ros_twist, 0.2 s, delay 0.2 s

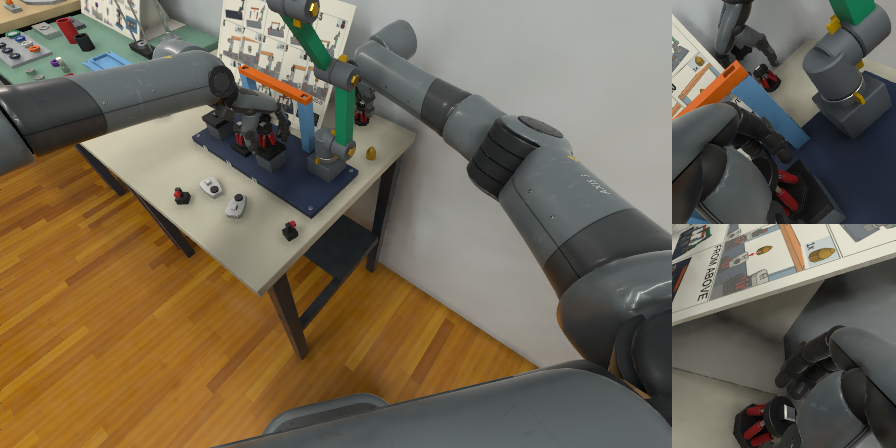R 817 -224 55, 6 -11 -99, 97 25 3, 52, tips 17 12 124, 27 81 125, 6 80 124, -13 40 66. L 679 24 84, -1 -1 -100, -54 84 -1, 54, tips 17 -11 123, 27 -82 125, 6 -82 125, -13 -40 67. Base. Head -11 54. Camera 122 -14 523, 57 -12 -81, -20 -98 0

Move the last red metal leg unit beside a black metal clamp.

right_twist: {linear: {x: 0.000, y: 0.000, z: 0.000}, angular: {x: 0.00, y: 0.00, z: 0.00}}
right_gripper: {position: 0.041}
right_thumb: {thumb_x: 0.000, thumb_y: 0.014, thumb_z: 0.000}
right_index: {index_x: 0.000, index_y: -0.024, index_z: 0.000}
right_middle: {middle_x: 0.000, middle_y: -0.019, middle_z: 0.000}
right_ring: {ring_x: 0.000, ring_y: 0.000, ring_z: 0.000}
left_twist: {linear: {x: 0.000, y: 0.000, z: 0.000}, angular: {x: 0.00, y: 0.00, z: 0.00}}
left_gripper: {position: 0.054}
left_thumb: {thumb_x: 0.000, thumb_y: 0.000, thumb_z: 0.000}
left_index: {index_x: 0.000, index_y: 0.000, index_z: 0.000}
left_middle: {middle_x: 0.000, middle_y: 0.000, middle_z: 0.000}
left_ring: {ring_x: 0.000, ring_y: 0.000, ring_z: 0.000}
cmd_vel: {linear: {x: 0.000, y: 0.000}, angular: {z: 0.00}}
head: {pan: 0.00, tilt: 0.00}
